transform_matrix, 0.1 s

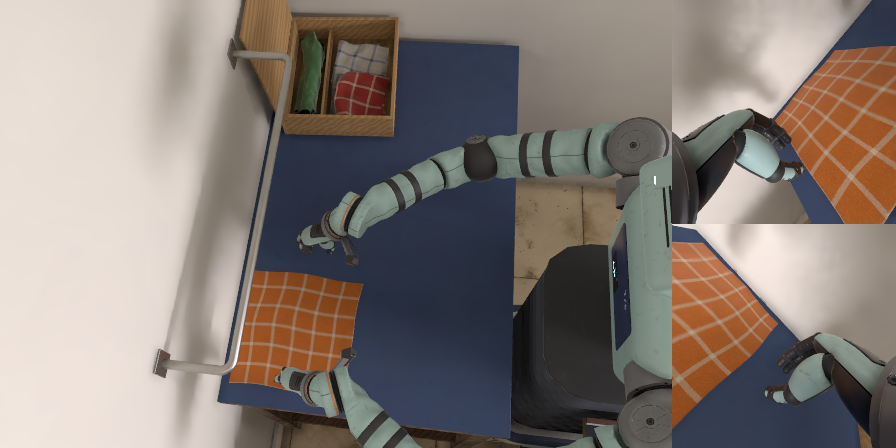R 665 -108 71, -5 2 -100, 100 -1 -5, 30, tips 13 18 105, 18 61 106, 4 61 105. L 666 180 71, 1 -4 -100, -99 14 -2, 30, tips 13 -18 105, 18 -60 105, 3 -60 105. Base. Camera 453 345 1364, 13 -37 -92, -99 -12 -9
right matrix: 0.012 0.999 -0.051 0.665 1.000 -0.011 0.016 -0.108 0.016 -0.051 -0.999 0.071; gripper: 0.030; thumb: 0.013 0.018 0.105; index: 0.018 0.061 0.106; middle: 0.004 0.061 0.105
left matrix: -0.136 -0.991 0.010 0.666 -0.990 0.135 -0.038 0.180 0.036 -0.015 -0.999 0.071; gripper: 0.030; thumb: 0.013 -0.018 0.105; index: 0.018 -0.060 0.105; middle: 0.003 -0.060 0.105
base: 0.000 0.000 0.000

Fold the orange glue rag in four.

right matrix: 0.012 0.999 -0.032 0.675 1.000 -0.012 0.022 -0.085 0.021 -0.032 -0.999 0.061; index: 0.018 0.060 0.106; middle: 0.004 0.060 0.105
left matrix: -0.097 -0.995 0.011 0.679 -0.995 0.097 -0.039 0.176 0.038 -0.014 -0.999 0.062
